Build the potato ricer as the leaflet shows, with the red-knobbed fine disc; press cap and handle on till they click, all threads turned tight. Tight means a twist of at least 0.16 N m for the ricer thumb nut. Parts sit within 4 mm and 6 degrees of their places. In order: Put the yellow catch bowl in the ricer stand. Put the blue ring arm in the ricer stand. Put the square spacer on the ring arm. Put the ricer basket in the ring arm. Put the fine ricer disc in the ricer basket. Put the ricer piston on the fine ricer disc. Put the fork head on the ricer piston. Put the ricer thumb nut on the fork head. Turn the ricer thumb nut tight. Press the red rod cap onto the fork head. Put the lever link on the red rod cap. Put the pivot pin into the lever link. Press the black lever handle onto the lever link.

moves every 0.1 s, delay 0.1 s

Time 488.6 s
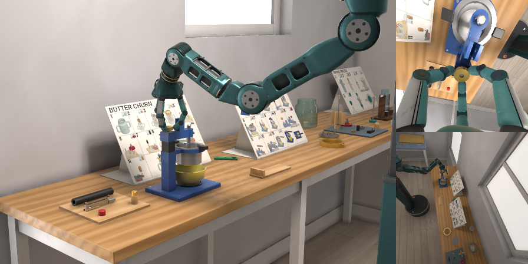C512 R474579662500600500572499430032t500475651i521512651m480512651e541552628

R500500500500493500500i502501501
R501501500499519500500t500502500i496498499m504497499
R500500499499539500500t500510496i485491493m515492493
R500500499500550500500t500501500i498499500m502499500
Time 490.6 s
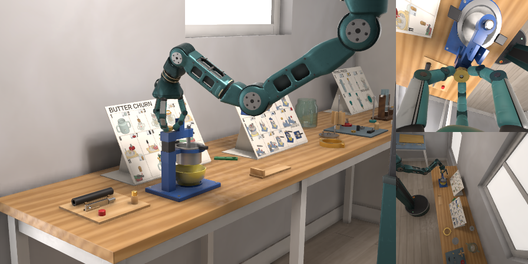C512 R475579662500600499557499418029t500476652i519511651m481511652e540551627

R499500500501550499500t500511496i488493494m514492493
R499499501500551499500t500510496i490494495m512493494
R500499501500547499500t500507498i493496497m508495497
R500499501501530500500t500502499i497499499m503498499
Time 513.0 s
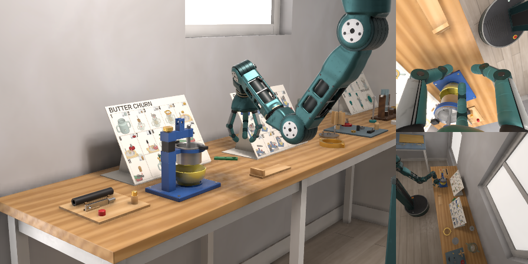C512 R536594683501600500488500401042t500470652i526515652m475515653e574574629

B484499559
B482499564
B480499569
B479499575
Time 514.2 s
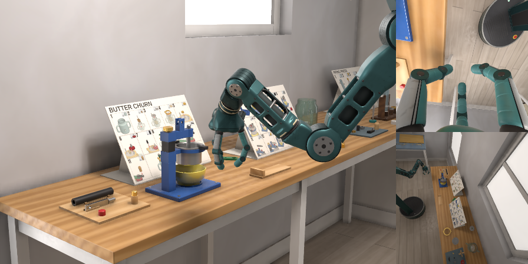C512 R519593598500600501552500415042t500470652i526515652m475515653e582574579

B479498573
B480498569
B482498563
B484499556
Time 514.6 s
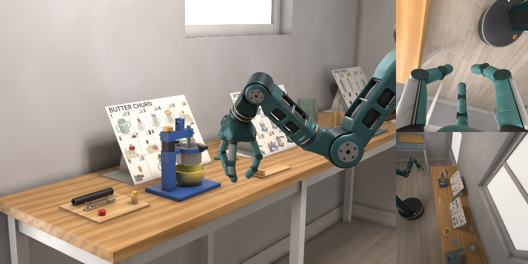C512 R526593572500600501569500427042t500470652i526515652m475515653e591574566

B486499549
R499501501 B488499542
B491499534
R499500501 B493499525
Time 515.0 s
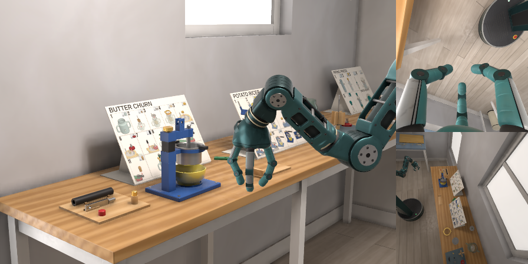C512 R533594557500600501577500437042t500470652i526515652m475515653e598574560

R499500501 B496499517
R499500501
B504499501
B511499497
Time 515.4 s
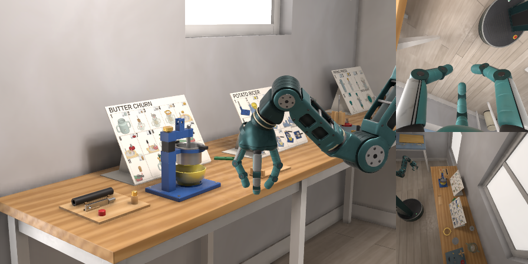C512 R534593554500600501579500439042t500470652i526515652m475515653e599574558

B520499494
B528499493
B537499492
B544499490
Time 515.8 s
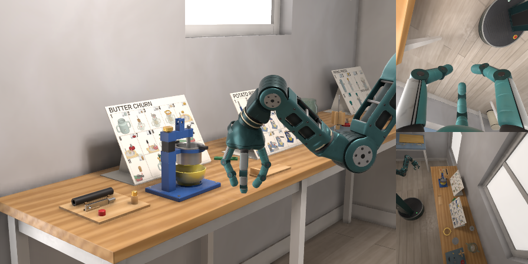C512 R523593555500600501577500436042t500470652i526515652m475515653e588574557

B551499486
B557499483
B562499481
B566499479
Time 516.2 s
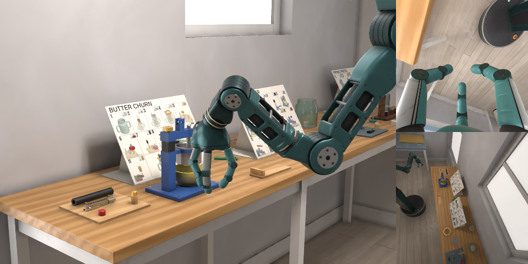C512 R499593556500600501573500432042t500470652i526515652m475515653e565574554

R499501501 B569499477
B572499476
B573499475
B573499474
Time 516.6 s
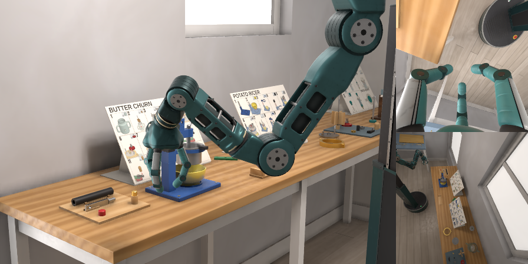C512 R470594559500600501568500426042t500470652i526515652m475515653e535574552

B572499473
B570499474
B566499475
B562499476
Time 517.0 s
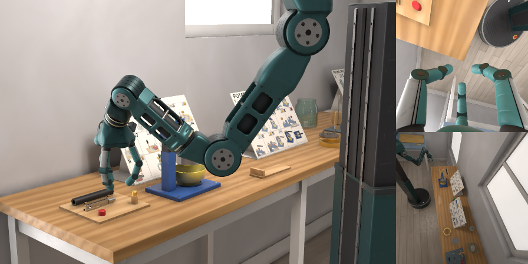C512 R440594564500600501562500422042t500470652i526515652m475515653e505574552

B556499478
B551499481
B544500484
B537500487
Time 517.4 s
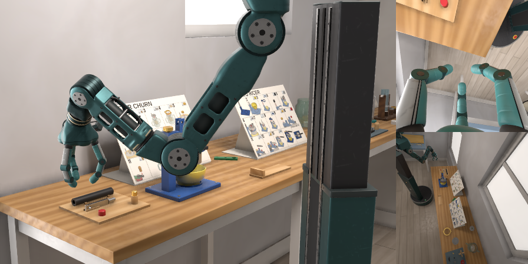C512 R419594570501600501557500418042t500470652i526515652m475515653e483574554

R501499499 B528500488
B519500491
B511500495
hold
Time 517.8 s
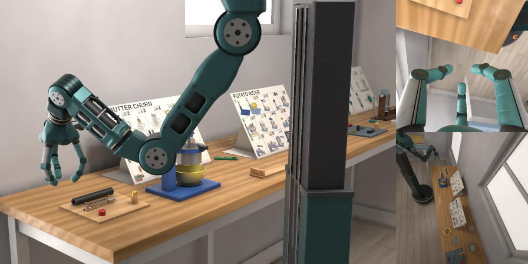C512 R410594572501600501556500417042t500470652i526515652m475515653e474574555

hold
R502499500
hold
hold
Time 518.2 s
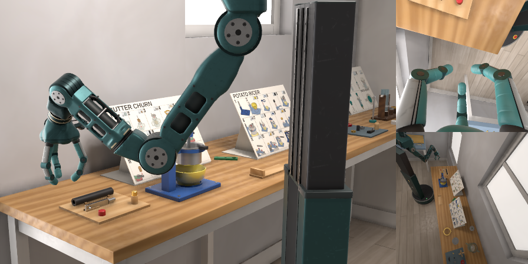C512 R411593572500600501555500417042t500470652i526515652m475515653e474574555

hold
hold
hold
R505506511500501500500
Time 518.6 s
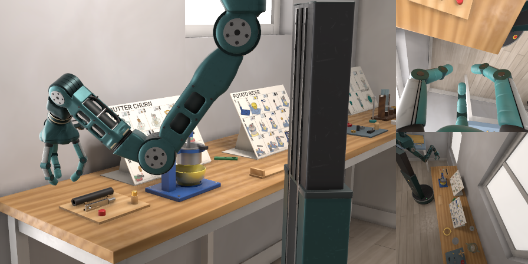C512 R411594572500600501555500417042t500470652i526515652m475515653e474574555

R510514524500502500500
R514521535500503500500
R516524542500503500500
R518525545500503501500
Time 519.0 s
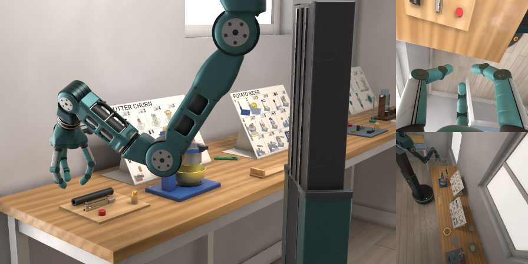C512 R416601585501600500552500415042t500470652i526515652m475515653e481577560

R518526545500503501500
R518526544500503500500
R518526544500504500500
R517525543
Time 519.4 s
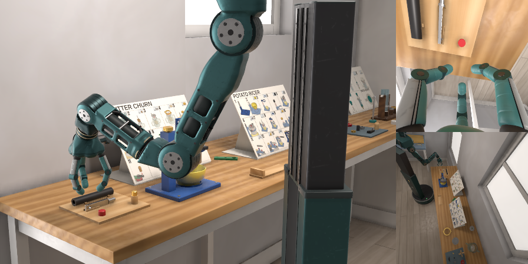C512 R423612604500600499548499412042t500470652i526515652m475515653e488580566

R516524541501503501500
R513519533501503500500
R510513523
R505506511
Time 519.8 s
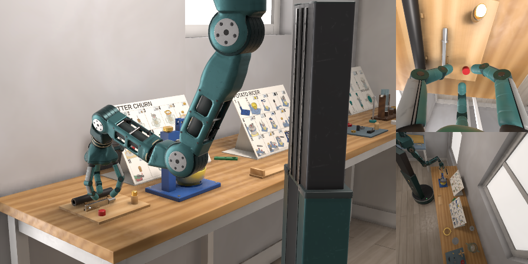C512 R429621618500600499545499411042t500470652i526515652m475515653e491581571

hold
R500500500
hold
R499500499
R498500490500501501500
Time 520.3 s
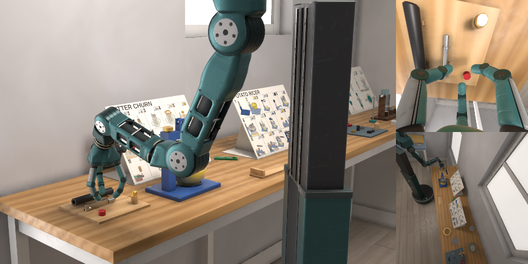C512 R429621619500600500545500411042t500470652i526515652m475515653e492581571

R496500481
R496500479
R497500482
R498500490
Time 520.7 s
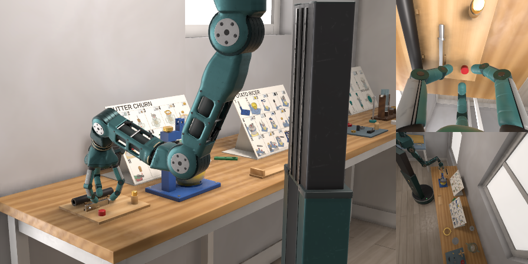C512 R428621612499600500544501410042t500470652i526515652m475515653e493582567

R499500496
hold
hold
R500511500
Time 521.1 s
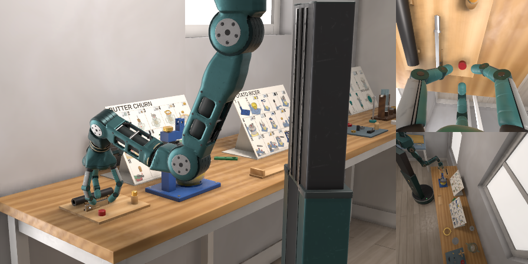C512 R427621611499600500544500410042t500470652i526515652m475515653e493582567

R500521500500500499500
R501525499
R500522500
R501513500
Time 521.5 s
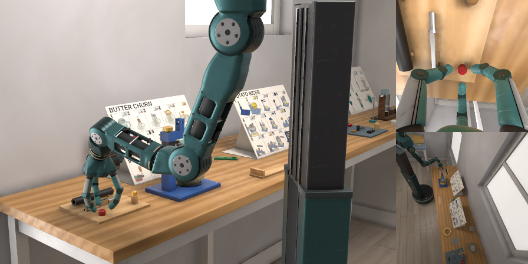C512 R428629610500600500544500410042t500470652i526515652m475515653e494582566

R501505500
hold
Rt500502500i498499500m502499500
Rt500504500i497498500m504498500
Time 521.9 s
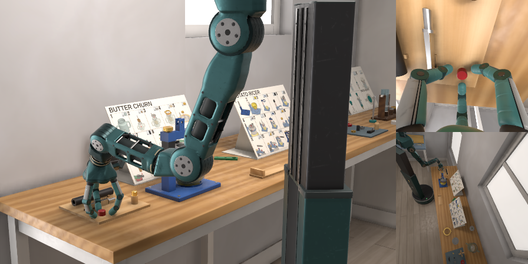C512 R428631610500600500544500410042t500470652i526515652m475514652e494582566

hold
Rt500504500i497498500m504498500
Rt500504500i497498500m504498500
Rt500504500i497498500m504498500
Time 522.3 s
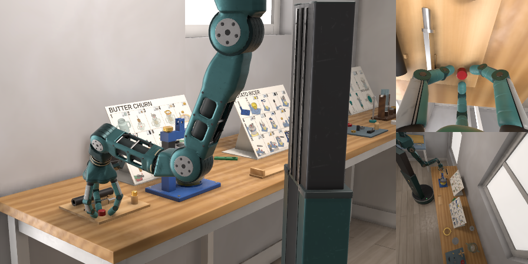C512 R428631610500600500544500410034t500475652i522513652m478513652e494582566

Rt500504500i497498500m504498500
Rt500504500i497498500m504498500
Rt500504500i497498500m504498500
Rt500504500i496498500m504498500
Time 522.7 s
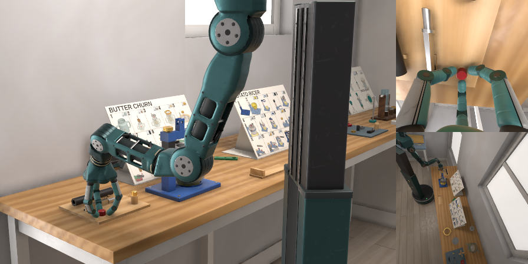C512 R428631610500600500544500410025t500480652i519511652m482510652e494582566

Rt500504500m504498500
Rt500504500i496498500m504498500
Rt500499500i501500500m504498500
Rt500507497i491495495m509495495
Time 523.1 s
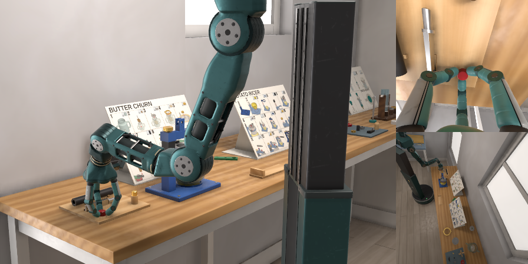C512 R428631610500600500544500410019t500483653i517510653m485509653e494582566

Rt500515492i481489488m518489488
Rt500522488i473485482m525486482
R500500500
R500499500t500520489i475485484m523487484
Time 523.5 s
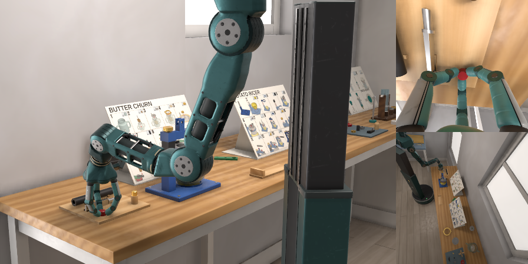C512 R428632611500600500544500410015t500484652i515509651m487507651e494582566

hold
R499498500
R499497500
R500491500
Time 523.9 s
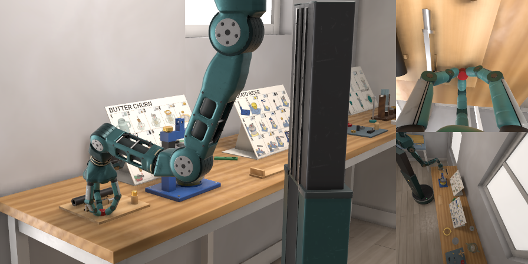C512 R428631611500600500544500410015t500484652i515509651m487507651e494582566

R500485500
R500479500
R500478500
R500480500
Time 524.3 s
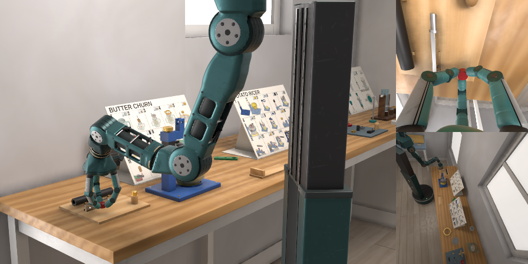C512 R428623611500600500544500410015t500484652i515509651m487507651e493582567

R499485500
R499492500
R500497500
hold
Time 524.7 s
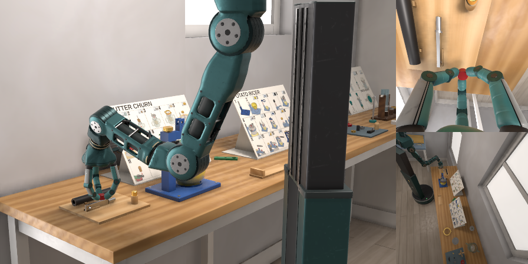C512 R428619611500600500544500410015t500484652i515509651m487507651e492581567

Ri476485484
R500498500i476484484
R497487503500502500500i476484484m522487485
R495474507500505500500i476484484
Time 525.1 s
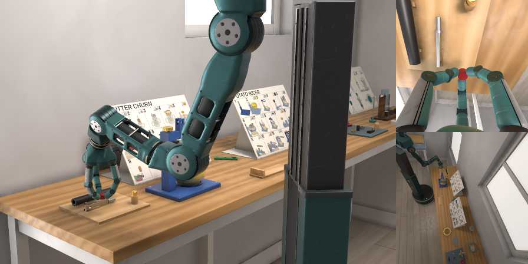C512 R427617611500600500544500410015t500484652i515509651m487507651e491581568

R495462513500507499500i476484484
R497455518500509499500i476484484
R501453523500510499500i476484484
R505455527499510499500i476484484
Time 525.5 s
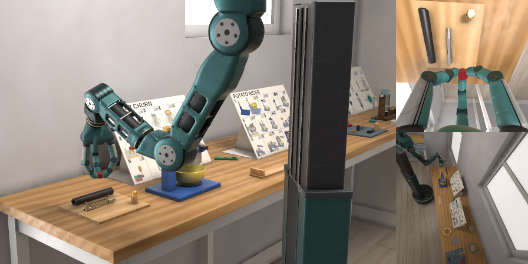C512 R426599618501600500532500405015t500484652i515509651m487507651e482575574

R510458531500510500500i476484484
R514461533500510500500i476484484
R518465536500510499500i476484484
R520469538500510499500i476484484
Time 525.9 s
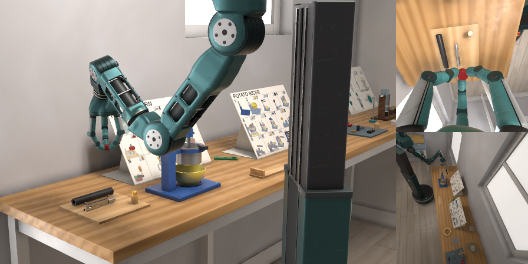C512 R432583632501600500518499402015t500484652i515509651m487507651e475567585

R523473539500510499500i476484484
R526475539500510499500i476484484
R528479539500510499500i476484484
R530481540500510499500i476484484
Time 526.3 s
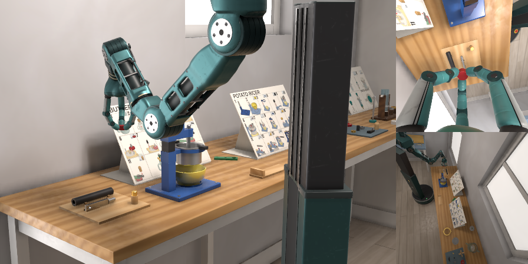C512 R442572648502600499503499400015t500484652i515509651m487507651e476560598

R532484540500510499500i476483484
R533486540501510500500i476483484
R534489539501510500500i476483484
R535491539501510499500i476483483
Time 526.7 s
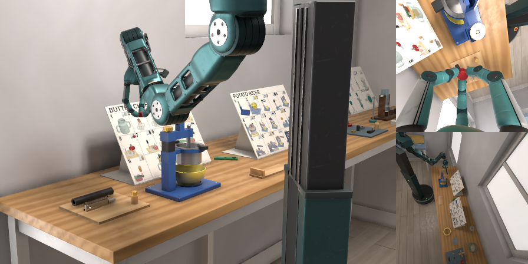C512 R456566665502600498488499401015t500484652i515509652m487507651e481553609

R537493538500511499500i476483483
R538495536500512499500i477483483
R540497535501512499500i477483483
R542500532501513499500t501520488i477483483
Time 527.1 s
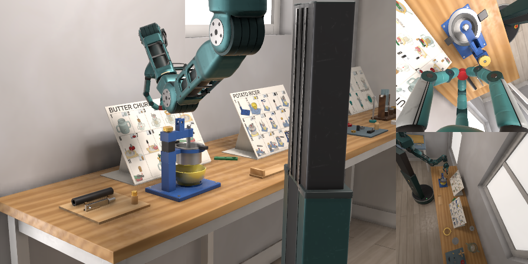C512 R472564681503600498472499404015t500484652i515509652m487507651e488547619

R543503527501515500500t501520488i477483483
R542505520501516500500i477483483
R535507509501515499500t501520489i477483483
R525507500500512499500t501520489i477483483
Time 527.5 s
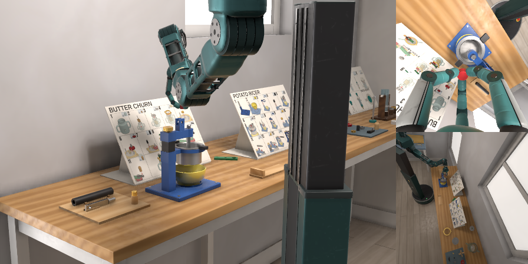C512 R489566690503600498452499413015t500485651i515509652m487507651e496545624

R512505497500507499500t501520489i477483483
Rt501520489i477483483
Rt501520489i477482483
Rt501520489i477482483
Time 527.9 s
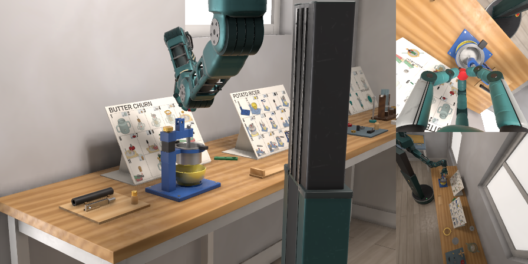C512 R492568689504600497446500416015t500485651i515509652m487507651e498546623

R499501498500499500500t501520489i477482483
R495507490500494500500t501520489i477482483
R489515482500488500500t501520489i477482483
R487518479500486500500t501520489i477482483
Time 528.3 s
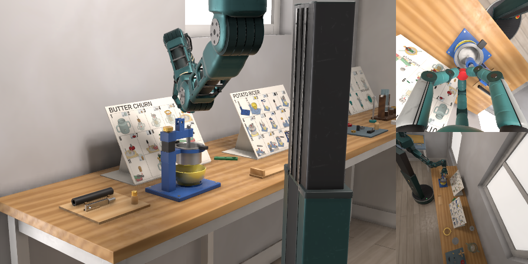C512 R490571685504600498454500411015t500485651i515509652m487507651e497551620

R489515482500488500500i477482483
R494508489500493500500t501520488i477482483
Rt501520489i477482483
Rt501520489i477482483
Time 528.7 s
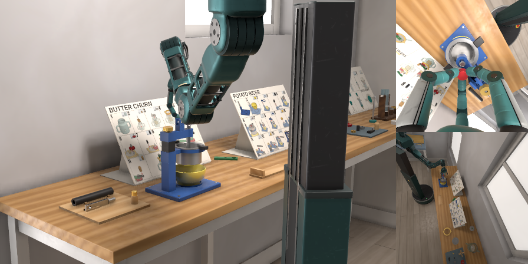C512 R487575680504600499464500407015t500485651i515509652m487507651e497556615

Rt501520489i477482483m522488486
R501501500t501520489i477482483
R506503501500500501500t501520489i477482483
R512505501t501520489i477482483
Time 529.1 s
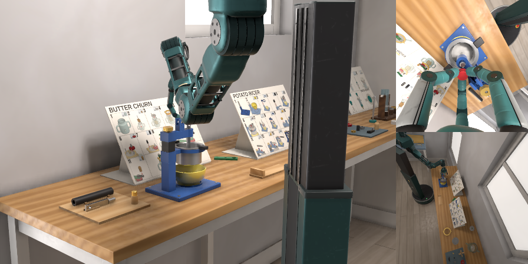C512 R488575681504600498464500407015t500485651i515509652m487507651e498557615

R510507501501500501500t501520489i477482483
R504508501t501520489i477482483m522488486
R501509500t501520489i477482483m522488486
R500509500t501520489i477482483m522488486
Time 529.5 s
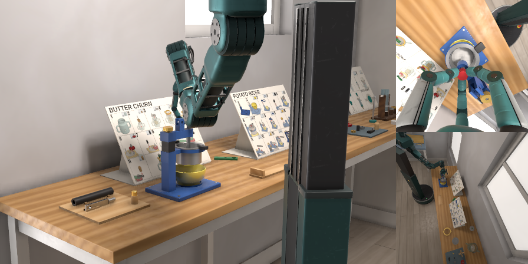C512 R491578681503600499464500407015t500485651i515509652m487507651e500559614

R499508500t501520489i477482483m522488486
R500510500t501520489i477482483m522488486
R500510500t501520488i477482483
R500512500t501520488i477482483m522488486
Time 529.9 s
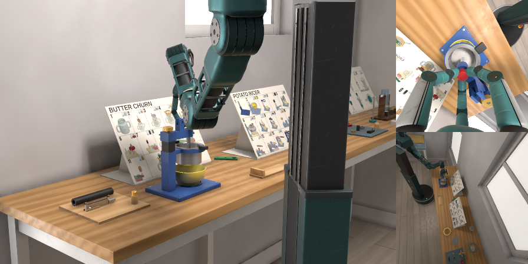C512 R491580681503600500464501407015t500485651i515509651m487507651e500560613

R500511500t501520489i477482484m522488486
Rt501520489i478482484
Rt501520489i478482484m521488486
Rt500519490m523486484
R500509500
R500506500
R500501500
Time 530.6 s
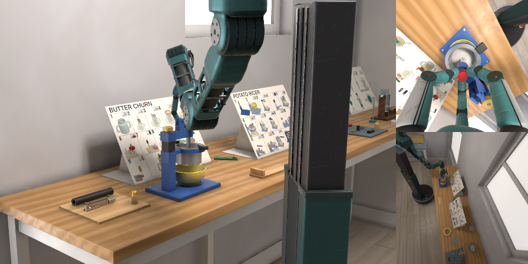C512 R491581681503600500464501407015t500485651i515509651m487507651e500560613

R500498500
R500494500
R500491500
R501489500
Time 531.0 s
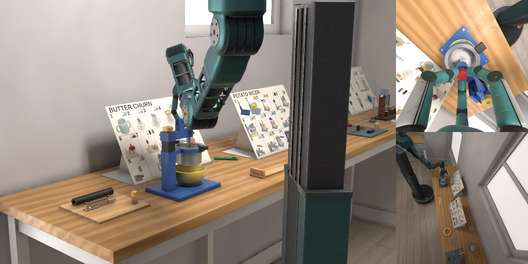C512 R490579681503600499464500407015t500484652i515509651m487507651e500559614

hold
R500496500
R499498500
hold
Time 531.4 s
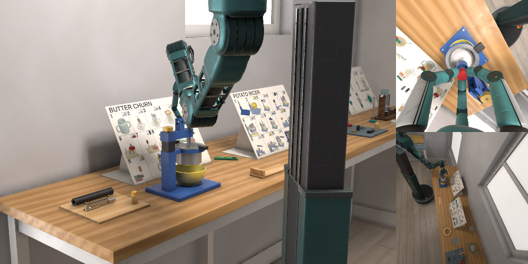C512 R491577681503600499464500407015t500484652i515509651m487507651e500558615

hold
hold
R501502499
R501505499
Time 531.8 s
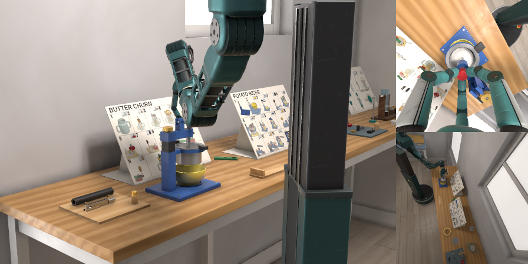C512 R491577681503600499464500407015t500484652i515509651m487507651e500558614

R500507500
R500506500
hold
hold
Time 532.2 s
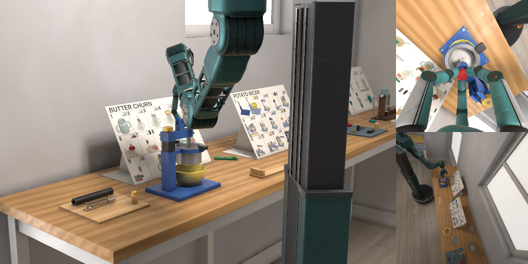C512 R491580681503600499464500407015t500484652i515509651m487507651e500560613

hold
R500501500t500511495i487492493m512493493
Rt500501500i499500500m501500500
Rt500499500i501500500m499500500
Rt500498500i501501500m499501500
Rt500498499i501501499m499501499
Rt500498499i502501499m498501499
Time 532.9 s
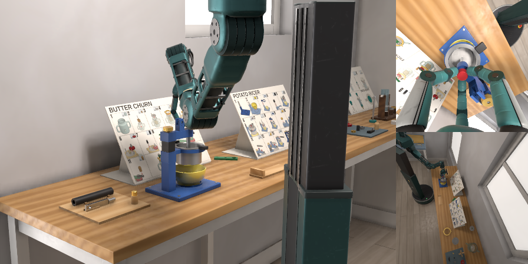C512 R490580681503600499464500407021t500482652i517510652m485509652e500560613

Rt500495500i505503500m494503500
Rt500495501i505503501m493504501
Rt500496501i503501501m495503501
hold
